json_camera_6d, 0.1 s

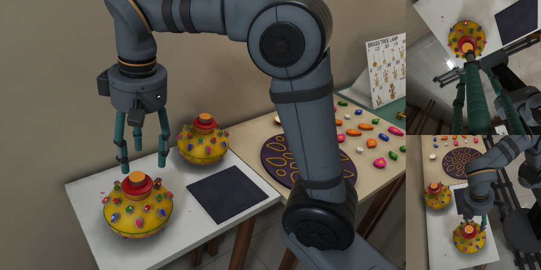R -128 48 637, -8 80 59, 65 -41 64, 70. Base. Camera 1426, 7 -80 -59
{"arm": {"position": [-0.128, 0.048, 0.637], "rotation": [-0.757, -0.440, 0.483, 0.648, -0.409, 0.642], "gripper": 0.070}, "base": [0.000, 0.000, 0.000]}

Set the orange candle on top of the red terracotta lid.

{"arm": {"position": [-0.122, 0.050, 0.628], "rotation": [-0.757, -0.433, 0.488, 0.648, -0.411, 0.641], "gripper": 0.070}, "base": [0.000, 0.000, 0.000]}
